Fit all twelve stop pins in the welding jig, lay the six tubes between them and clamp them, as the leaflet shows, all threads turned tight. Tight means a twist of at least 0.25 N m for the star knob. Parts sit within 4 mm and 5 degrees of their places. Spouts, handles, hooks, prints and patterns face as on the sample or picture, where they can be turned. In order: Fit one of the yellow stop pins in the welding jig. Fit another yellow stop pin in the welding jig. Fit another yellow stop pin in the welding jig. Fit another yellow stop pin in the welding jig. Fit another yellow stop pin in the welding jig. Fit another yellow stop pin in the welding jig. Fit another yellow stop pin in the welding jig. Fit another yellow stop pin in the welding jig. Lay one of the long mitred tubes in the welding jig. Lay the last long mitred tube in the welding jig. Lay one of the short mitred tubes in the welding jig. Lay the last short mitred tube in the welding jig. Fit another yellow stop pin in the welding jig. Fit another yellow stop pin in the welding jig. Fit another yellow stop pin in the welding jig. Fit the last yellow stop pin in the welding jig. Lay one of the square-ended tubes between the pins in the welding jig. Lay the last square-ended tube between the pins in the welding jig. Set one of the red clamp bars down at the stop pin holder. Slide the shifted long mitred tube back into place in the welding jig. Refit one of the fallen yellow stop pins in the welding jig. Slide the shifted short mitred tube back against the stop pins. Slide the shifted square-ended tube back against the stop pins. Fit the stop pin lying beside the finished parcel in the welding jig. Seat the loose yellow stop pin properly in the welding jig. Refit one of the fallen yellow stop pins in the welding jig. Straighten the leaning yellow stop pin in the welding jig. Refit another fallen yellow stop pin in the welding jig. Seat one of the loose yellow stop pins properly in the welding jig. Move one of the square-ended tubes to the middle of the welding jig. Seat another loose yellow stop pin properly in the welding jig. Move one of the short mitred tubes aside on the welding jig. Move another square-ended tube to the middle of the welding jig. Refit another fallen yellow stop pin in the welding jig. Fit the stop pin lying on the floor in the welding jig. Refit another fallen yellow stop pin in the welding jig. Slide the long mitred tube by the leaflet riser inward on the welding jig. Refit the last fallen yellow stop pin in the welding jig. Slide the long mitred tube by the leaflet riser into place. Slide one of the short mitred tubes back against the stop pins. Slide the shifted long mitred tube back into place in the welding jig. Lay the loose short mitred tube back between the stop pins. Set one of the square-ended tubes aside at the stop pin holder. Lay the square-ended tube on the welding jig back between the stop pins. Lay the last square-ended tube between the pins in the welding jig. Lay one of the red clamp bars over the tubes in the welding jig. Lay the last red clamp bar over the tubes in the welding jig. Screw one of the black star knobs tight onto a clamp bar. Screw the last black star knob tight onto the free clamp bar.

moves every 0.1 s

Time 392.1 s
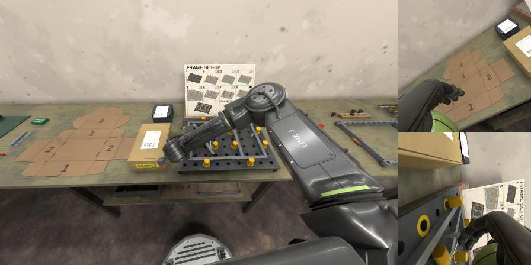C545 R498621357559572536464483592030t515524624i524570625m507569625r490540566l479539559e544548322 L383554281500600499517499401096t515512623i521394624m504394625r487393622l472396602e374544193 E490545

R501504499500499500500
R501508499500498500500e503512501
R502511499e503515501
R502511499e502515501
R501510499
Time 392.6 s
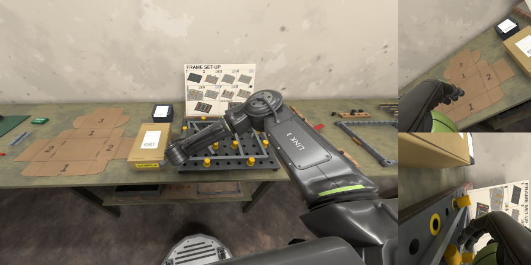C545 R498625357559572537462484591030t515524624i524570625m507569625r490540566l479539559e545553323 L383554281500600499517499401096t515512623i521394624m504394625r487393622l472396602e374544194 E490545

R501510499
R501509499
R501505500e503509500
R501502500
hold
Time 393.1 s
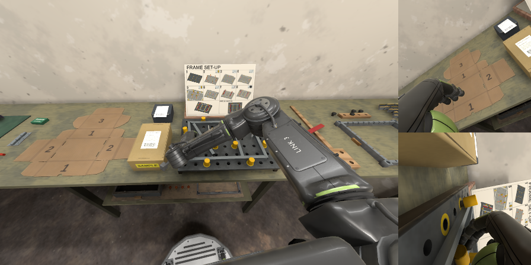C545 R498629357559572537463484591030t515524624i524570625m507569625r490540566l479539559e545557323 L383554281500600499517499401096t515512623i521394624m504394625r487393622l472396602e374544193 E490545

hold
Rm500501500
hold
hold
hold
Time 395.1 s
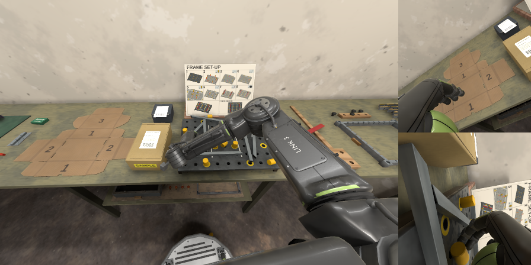C545 R498629357558572537462484591030t515524624i524570625m506569625r490540566l479539559e545557323 L383554281500600499517499401096t515512623i521394624m504394625r487393622l472396602e374544193 E490545

hold
hold
Rm501502500
hold
hold
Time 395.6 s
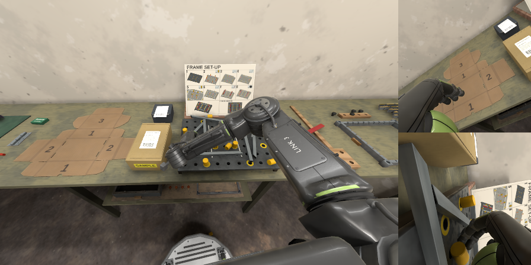C545 R498629357558572537462483591030t515524624i524570625m507570625r490540566l479539559e545557323 L383554281500600499517499401096t515512623i521394624m504394625r487393622l472396602e374544193 E490545

hold
Rm500501501
hold
hold
hold
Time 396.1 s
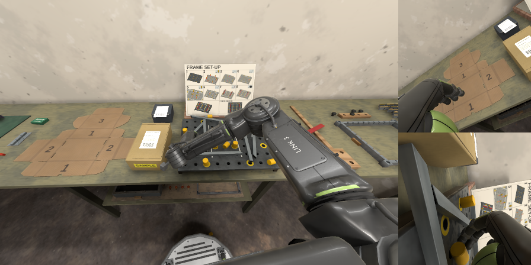C545 R498629357558572537462483591030t515524624i524570625m507570626r490540566l479539559e545557323 L383554281500600499517499401096t515512623i521394624m504394625r487393622l472396602e374544193 E490545

Rm499501500
hold
hold
hold
R501499499500499500500
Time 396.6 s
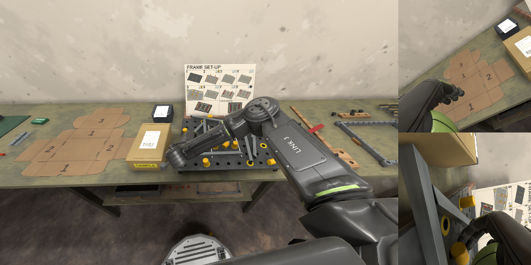C545 R498629357558572537462484591030t515524624i524570625m506570625r490540566l479539559e545557323 L383554281500600499517499401096t515512623i521394624m504394625r487393622l472396602e374544193 E490545

R500499499500498500500
R499499498500496500500
R499499497500495500500
R499499497500496500500m500499500e503505500
R499499498
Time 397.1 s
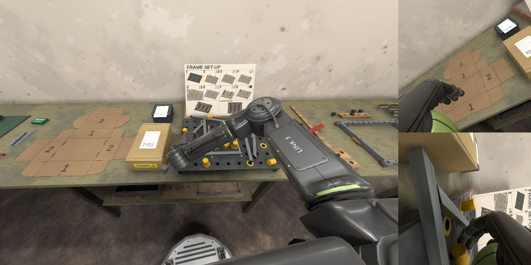C545 R497629357556572541456484588031t515524624i524570625m506570626r490540566l479539559e547558323 L383554281500600499517499401096t515512623i521394624m504394625r487393622l472396602e374544193 E490545

R500499499
hold
hold
Rt500505500i500495500m500495500
Rt500510500i500490500
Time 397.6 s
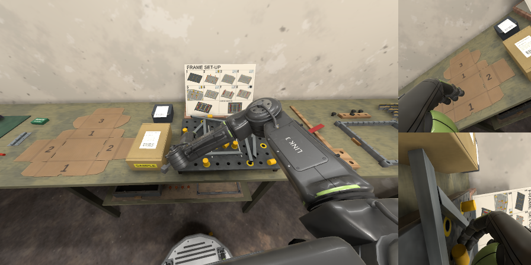C545 R497629357556572541456484588026t515526624i524567625m506567626r490540566l479539559e547558323 L383554281500600499517499401096t515512623i521394624m504394625r487393622l472396602e374544193 E490545

Rm500494499
Rt500504500i500501500m500494500
Rt501501499i500498499m500499499
Rt502508498i499495499m500497499l500500499
Rt502514496i499490498m500495497r500500497l500500497
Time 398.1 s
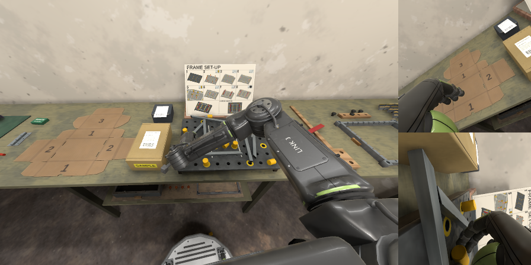C545 R497629357556572541456484588020t515529624i524564626m506564625r490540566l479539559e547558323 L383554281500600499517499401096t515512623i521394624m504394625r487393622l472396602e374544193 E490545

Ri499492498m500495498l501500497
Rr500500497
R501496499r500500497l501501497
R501493499
R501490500r500500497
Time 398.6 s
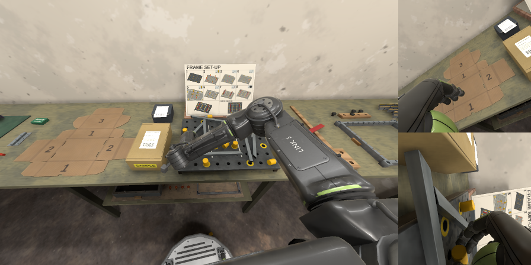C545 R497628356556572541456484588018t515530624i524564626m506563625r490540561l479540555e547558323 L383554281500600499517499401096t515512623i521394624m504394625r487393622l472396602e374544193 E490545

R501490500i498492498r500500497l500500498
hold
R501496499t501513496r500501498l500500498
R501498499t501515496i498490497m500496499l500501498
Rt501517495i498489497m500495499r499501499
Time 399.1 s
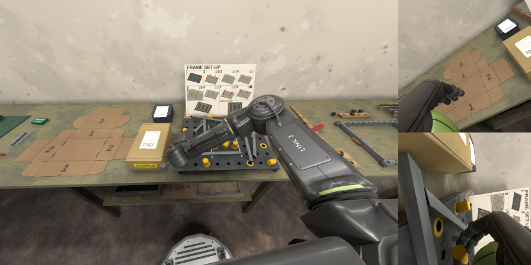C545 R496626357556572541456484588018t515530624i524564626m506563625r491541558l479540552e548556323 L383554281500600499517499401096t515512623i521394624m504394625r487393622l472396602e374544193 E490545

R502498499m500494498r499501499
R501491499t502517495l500501499
R501483499r500501499
R502474501499499502500
R504469503498500504500
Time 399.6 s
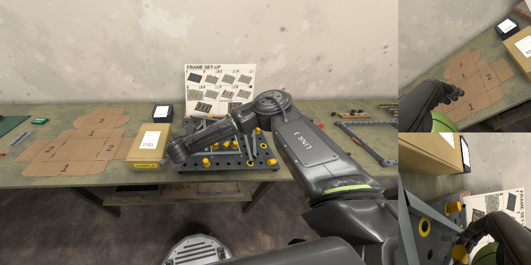C545 R497618357554573541456484588018t515531624i524564626m506563625r490542556l478542551e550553323 L383554281501600499517499401096t515512623i521394624m504394625r487393622l472396602e374544193 E490545

R509469506495500509500r500502499e524480499
R512474509492500513500e534483498 Le500501500
R514480511491501515500e538490497
R514485512491501516500e538495495 Le501497498
R514492512491500516500e538500493
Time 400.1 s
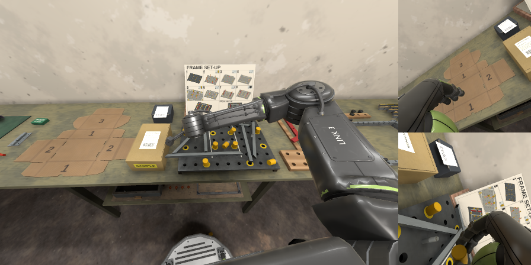C545 R502608362534590528461487591018t515531624i524564626m506563625r490543556l478542551e567545322 L383554281500600499517499401096t515512623i521394624m504394625r487393622l472396602e374543193 E490545

R514494511491500516500e536504492
R514494511491501517500e533504491
R515497512491501517500
R515498512491501516500
R515497512492501516500
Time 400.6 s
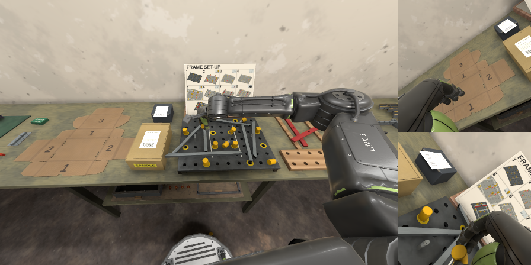C545 R508607368506599512466491593018t515531624i524564626m506563625r490543556l478542551e585548316 L382554281500600499517499401096t515512623i521394624m504394625r487393622l472396602e374544193 E490545

R514499511492500517500
R515499512492500517500
R515499511491500517500
R515499511491501517500
R514500511492501517500
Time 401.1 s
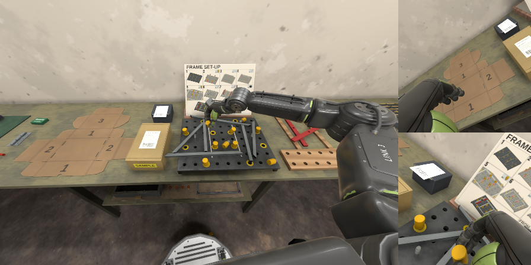C545 R514607374475597496469496595018t514531624i524564626m506563625r490543556l478542551e597553310 L382554281500600499517499401096t515512623i521394624m504394625r487393622l472396602e374544193 E490545

R514500512493501517500
R514502511492500517500e510508493
R514504511492500516500e507512494
R515508511492501517500e504519496
R514513510493501516500
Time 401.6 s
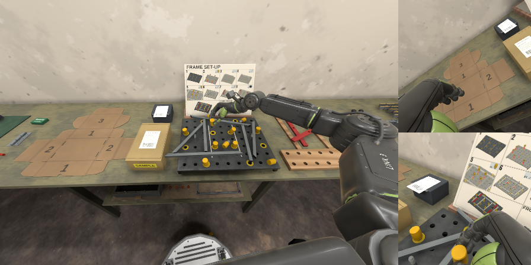C545 R520610380446583483471500596018t514531624i524564626m506563625r490543556l478542551e601560307 L382554281500600499517499401096t515512623i521394624m504394625r487393622l472396602e373544193 E490545

R511520508495501513500
R507523505496500509500
R503523502498500505500i499488496m500495498
R501517500
R500509499
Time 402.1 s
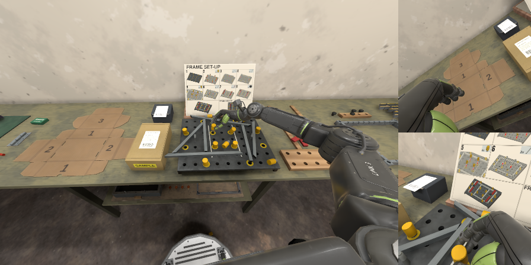C545 R522620382437575480471501596018t514530624i525563626m506563625r490543556l478542551e600571306 L382554281500600499517499401096t515512623i521394624m504394625r487393622l472396602e373543193 E490545

hold
hold
hold
R501500499499500499500
R501503499498499499500
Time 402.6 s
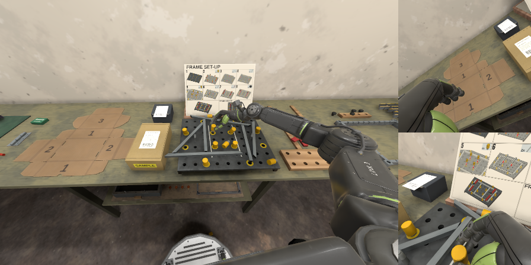C545 R522621382438576479471502596018t514530624i525563626m506563625r490543556l478542551e600571306 L382554281500600499517499401096t515512623i521394624m504394625r487393622l472396602e373544193 E490545

R500504500498499499500
R500505500t504517495i497489496
R501507499
R502509499
R501508499
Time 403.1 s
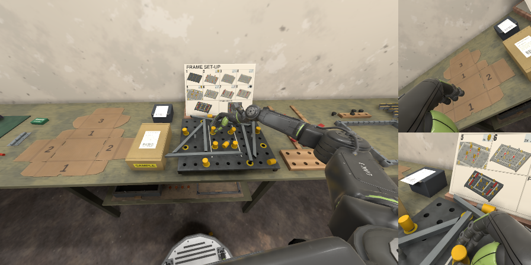C545 R522625382439576478470504595018t514530624i524563626m506563625r490543556l478542551e598573306 L382554281500600499517499401096t515512623i521394624m504394625r487393622l472396602e374544193 E490545

R500507499
hold
R501501499
hold
hold
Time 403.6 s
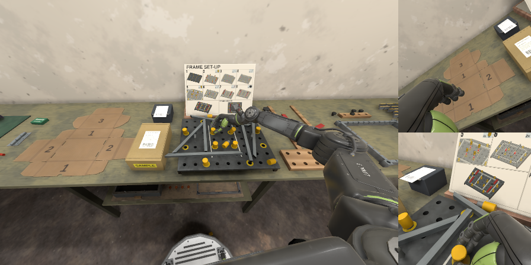C545 R522627382439576478470504595018t514530624i524563626m506563625r490543556l478542551e597575306 L382554281500600499517499401096t515512623i521394624m504394625r487393622l472396602e374544193 E490545

Rt502509497i499494498m500498499
Rt499500500i500499500m500499500
Rt500498500i500502500m500502500
Rt500496500i500504500m500505500
Rt501493500i500509500m500509500r500499502l500499501
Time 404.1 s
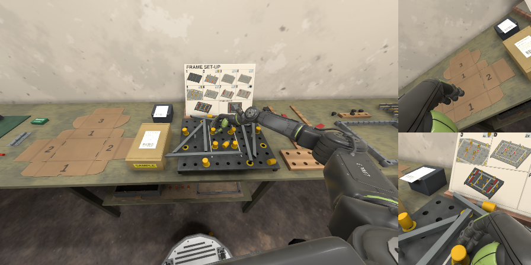C545 R522627382439576478470504595024t514527624i524566626m506566625r490543556l478542551e597575306 L382554281500600499517499401096t515512623i521394624m504394625r487393622l472396602e373544193 E490545

Rt501493500r500496504l500498505
Rt501496500i500504500r500499505l500499504
Rr500499503l501498504
Rr500501505l501499504
Rl501499504
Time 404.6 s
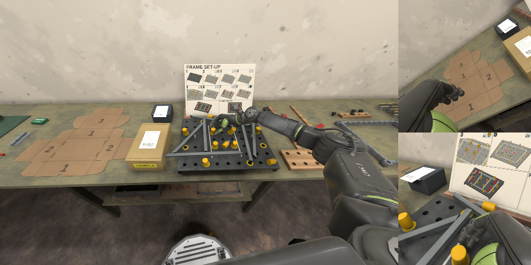C545 R522627382439576478470504595035t515522624i524572626m506572625r490541562l479539557e597575306 L382554281500600499517499401096t515512623i521394624m504394625r487393622l472396602e373544193 E490545

R501495499l500501503
R501488499r500500502l500500502
R503479499501500499500l500500501e506485500
R507472498503501497500r500499501
R514473498507503494500r500499501
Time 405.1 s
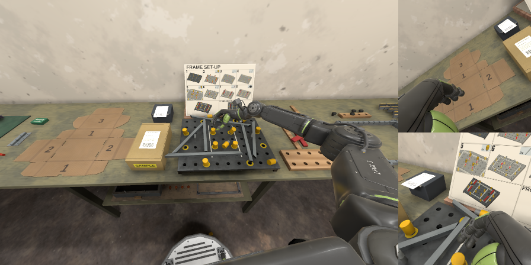C545 R524618382441579481471501596035t515522624i524572626m506572625r490541565l479539559e600569306 L382554281500600499517499401096t515512623i521394624m504394625r487393622l472396602e374544193 E490545

R521486496510505491500
R525495495512505489500
R527498495513505488500
R526498496513506488500
R526499495512506488500
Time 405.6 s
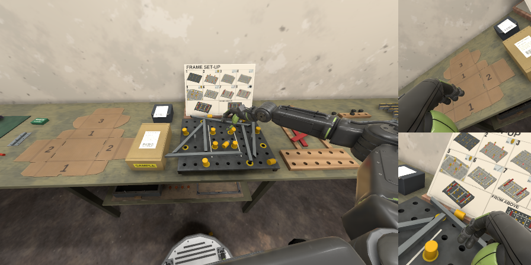C545 R537617381458591505480485597035t515522624i524572626m506572625r490540566l479539559e610561299 L382554281500600499517499401096t515512623i521394624m504394625r487393622l472396602e373544193 E490545

R525499495512505489500
R525501496512505489500
R520506497510505491500
R512513498506503494500e503507495
R505518500503501497500e499506500
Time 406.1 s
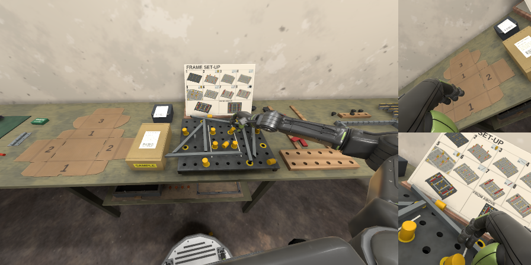C545 R547620380473594522484473595035t515522624i524572626m506572625r490540566l479539559e616563293 L382554281500600499517499401096t515512623i521394624m504394625r487393622l472396602e373544193 E490545

R501517500
R500512500
R501504500
hold
hold
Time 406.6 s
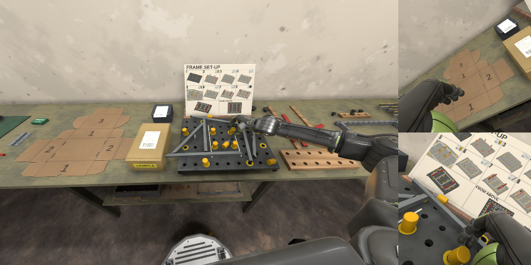C545 R548625380474594523483472595035t515522624i524572626m506572625r490540566l479539559e615565293 L382554281500600499517499401096t515512623i521394624m504394625r487393622l472396602e373544193 E490545

hold
Rt500512500i500487500m500489500
hold
Rt500511500i499493499m500489500
Rt500499500i499497499
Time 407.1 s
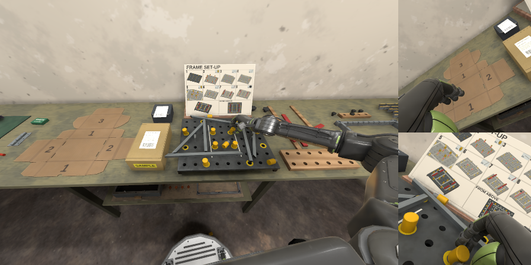C545 R548625380474594523483472595019t515529625i525564626m506563626r490540566l479539559e615565293 L382554281500600499517499401096t515512623i521394624m504394625r487393622l472396602e373544193 E490545

Rt500506498i498493498m500498499
Rt501511496i499490497m500496497r500500497l501500498
R501498499499500499500t501514495i499489497m500496497
R500495499497500497500t501512496i499490497l501501497
R498493501495500494500i498491498r500500497l501500497
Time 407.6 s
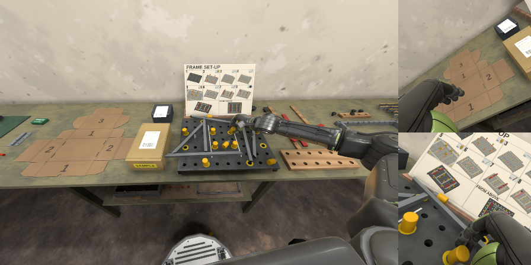C545 R548624380477595520483475595017t515530624i525562626m506562624r490540563l479539557e614564294 L382554281500600499517499401096t515512623i521394624m504394625r487393622l472396602e373543193 E490545

R496493503491500490500t501514496m500496498
R494493504489500487500t502516496i497490497m500495498r500500497l500500498
R494493505488500487500t502517495i497489496m500494498r500500497l500500498
R495493504490500489500l500500498
R496494502493500492500r500501497l500501498
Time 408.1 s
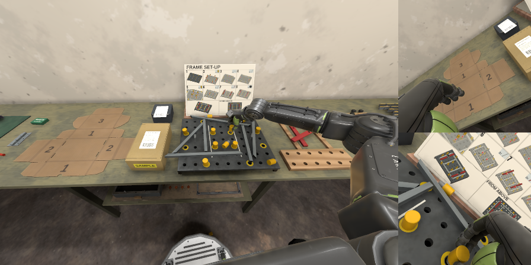C545 R546622382497600502480497598017t515530624i524563626m506561625r491540559l479539553e606558303 L382554281500600499517499401096t515512623i521394624m504394625r487393622l472396602e374543193 E490545

R498496500496500495500l500501498
hold
Rr499501499l500501499
hold
hold
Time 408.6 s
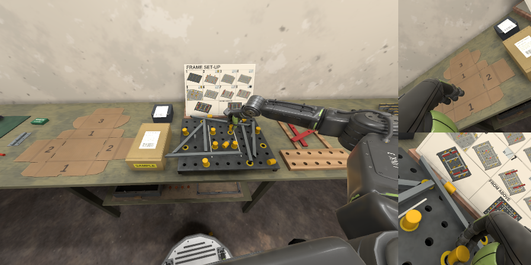C545 R545621382500600500480500598017t515530624i524563626m506561625r490542557l478541552e604557305 L382554281500600499517499401096t515512623i521394624m504394625r487393622l472396602e374543193 E490545

R502499499502500502500r500501499l500501499
R502499499503500504500
R503500499503500505500
R502502499503500504500
R501506499
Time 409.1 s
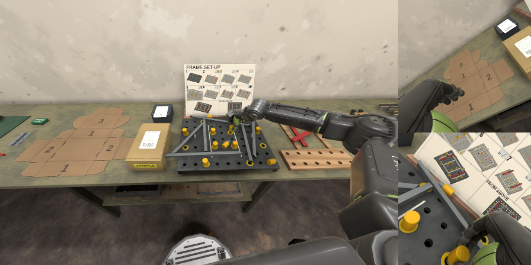C545 R546623383494600504480495598017t515530624i524563626m506561625r490542556l478542551e606558303 L382554281500600499517499401096t515512623i521394624m504394625r487393622l472396602e373543193 E490545

R501508499
R501509499
R501508499e498500502
R501505499
hold
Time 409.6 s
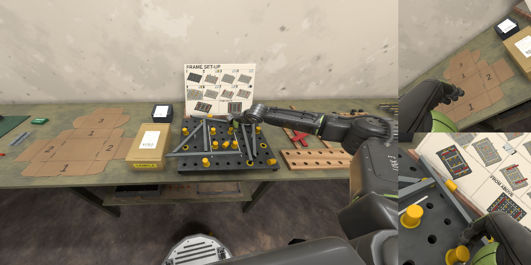C545 R546627382494600504480495598017t515530624i524563626m506561625r490542556l478542551e606559303 L382554281500600499517499401096t515512623i521394624m504394625r487393622l472396602e373544193 E490545

hold
Rt502513496i499492497m499496498r500501500
R500499499t501504499i500497499m500499499r500501500
Rt500499500i500501500m500501500r500499500
Rt500497500i499503500m501503500r500499500
